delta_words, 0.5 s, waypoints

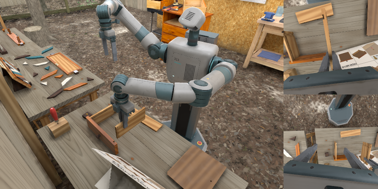R -198 519 1053, 5 100 -8, 56 -9 -82, 115. L -95 712 648, 0 100 0, 70 0 -71, 12. Base. Camera 911, 0 62 79, 100 0 0

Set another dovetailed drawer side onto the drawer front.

R right 0 L left 23 down 34 away 7 tipaway 0 close 11 B500500500
